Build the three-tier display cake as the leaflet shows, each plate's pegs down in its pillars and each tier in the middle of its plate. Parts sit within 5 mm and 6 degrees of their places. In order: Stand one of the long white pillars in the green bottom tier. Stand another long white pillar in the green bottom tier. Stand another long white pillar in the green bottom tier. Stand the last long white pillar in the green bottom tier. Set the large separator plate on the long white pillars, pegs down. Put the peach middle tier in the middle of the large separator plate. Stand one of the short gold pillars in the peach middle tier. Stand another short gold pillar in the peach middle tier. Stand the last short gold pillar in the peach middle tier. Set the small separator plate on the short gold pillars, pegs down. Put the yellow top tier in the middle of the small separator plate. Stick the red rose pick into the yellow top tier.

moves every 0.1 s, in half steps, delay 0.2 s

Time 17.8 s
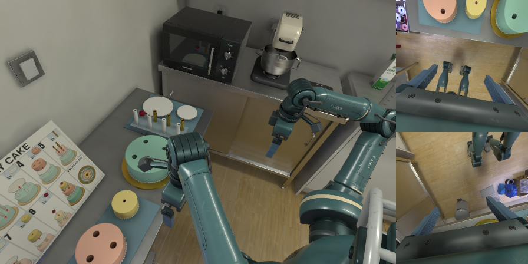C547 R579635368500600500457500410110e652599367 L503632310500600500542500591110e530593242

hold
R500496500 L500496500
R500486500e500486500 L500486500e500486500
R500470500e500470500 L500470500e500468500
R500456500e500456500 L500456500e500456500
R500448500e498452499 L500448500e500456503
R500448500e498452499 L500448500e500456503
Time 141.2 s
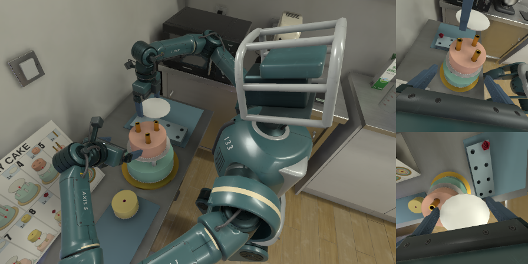C547 R466638402501600500539500592107e517592453 L454643362529564572593500463110e471621256

R489502450
R495502476
R498500493
hold
hold
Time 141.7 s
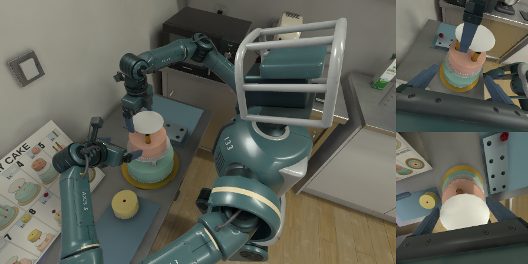C547 R463638388501600500539500592107e511592444 L454643362529564572593500463110e471621256

hold
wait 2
R502500501500508500500
R502500504502516501500
R502500507502524501500
R502500507499528502500
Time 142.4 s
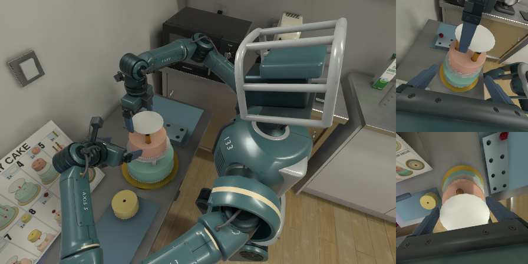C547 R463638389501600500543500590107e511592445 L454643362529564572593500463110e471621256

R502500507499532502500
R502500507500532500500
R505500506500532500500
R505500506500532500500
R505500506500532500500
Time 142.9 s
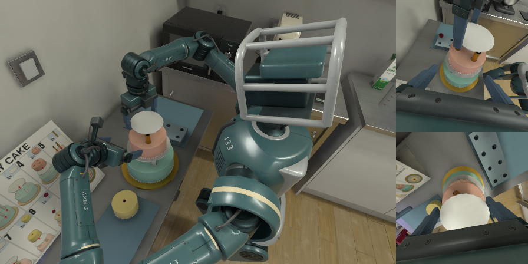C547 R464638391500600500567500574107e513590446 L454643362529564572593500463110e471621256

R505500504500532500500
R505502504500532500500
R506500505499532502500
R506500505499532502500
R506500505500532500500
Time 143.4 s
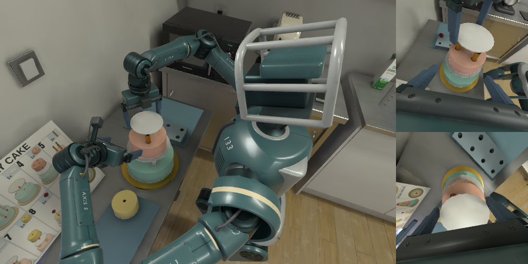C547 R465639392500600500586500551107e515589448 L454643362529564572593500463110e471621256

R505502504500532500500e507488500
R505500504500530500500
R506500502500524500500
R506500502500518500500
R502500501500510500500
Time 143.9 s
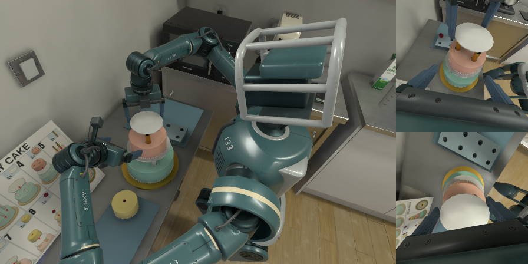C547 R467639393500600500596500526107e517587448 L454643362529564572593500463110e471622256

R500500500
hold
hold
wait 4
R500504500
R500508500
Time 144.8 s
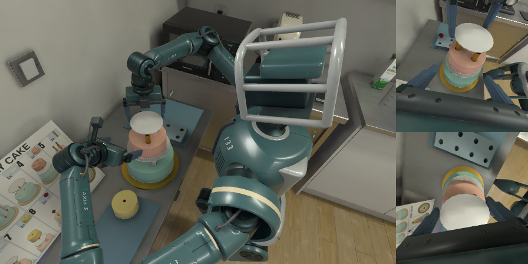C547 R467639393500600500598500522107e517587448 L454643362529564572593500463110e471621256

R500512500
R500510500
R500510500
R500510500
R500510500
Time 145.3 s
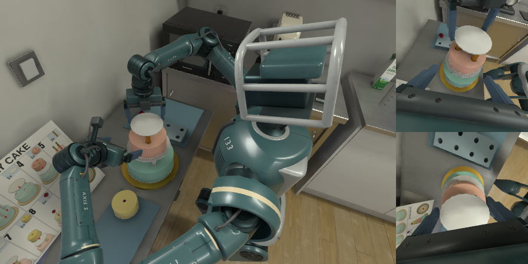C547 R467641393500600500598500522107e516587449 L454643362529564572593500463110e471622256

R500510500
R500510500
R500510500
R500510500
R500500500
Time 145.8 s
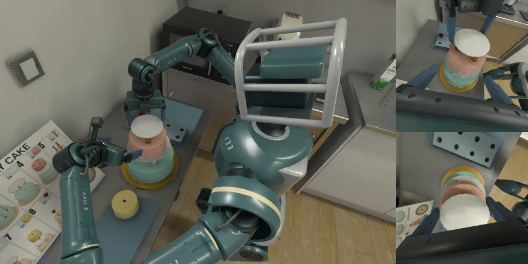C547 R467644393500600500598500522107e516589449 L454643362529564572593500463110e471621256

hold
hold
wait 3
R500500500500500500510
hold
hold
